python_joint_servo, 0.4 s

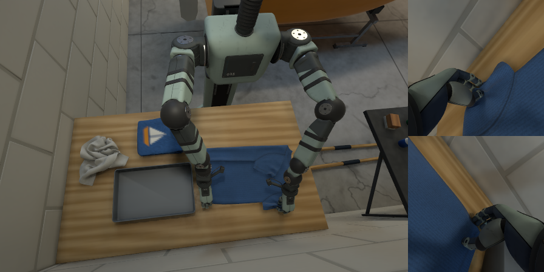R joints 106 12 21 90 15 23 -13, 585 -172 14, 5 1 -100, 100 0 5, 40, tips 12 12 104, 17 65 105, 4 65 105, -10 65 102. L joints 95 12 36 65 23 11 -26, 658 159 11, 4 -1 -100, -100 -1 -4, 0, tips 14 -38 102, 24 -47 105, 4 -48 104, -11 -44 102. Torso joints 754. Base. Camera 636 -225 982, -35 7 -94, 11 99 3
right.servo_j([1.855, 0.209, 0.360, 1.577, 0.261, 0.409, -0.222])
right.gripper.move(0.040)
right.move_thumb(0.012, 0.012, 0.104)
right.move_index(0.017, 0.065, 0.105)
right.move_middle(0.004, 0.065, 0.105)
right.move_ring(-0.010, 0.065, 0.102)
left.servo_j([1.657, 0.218, 0.621, 1.139, 0.394, 0.196, -0.450])
left.gripper.move(0.000)
left.move_thumb(0.014, -0.038, 0.102)
left.move_index(0.024, -0.047, 0.105)
left.move_middle(0.004, -0.048, 0.104)
left.move_ring(-0.011, -0.044, 0.102)
torso.move(0.754)
base.move(0.000, 0.000, 0.000)

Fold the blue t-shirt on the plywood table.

right.servo_j([1.844, 0.207, 0.358, 1.572, 0.257, 0.417, -0.224])
right.gripper.move(0.012)
right.move_thumb(0.014, 0.031, 0.101)
right.move_index(0.017, 0.053, 0.104)
right.move_middle(0.004, 0.057, 0.104)
right.move_ring(-0.010, 0.057, 0.102)
left.servo_j([1.646, 0.214, 0.620, 1.131, 0.393, 0.187, -0.452])
left.move_thumb(0.016, -0.060, 0.090)
left.move_index(0.017, -0.033, 0.098)
left.move_middle(0.004, -0.041, 0.101)
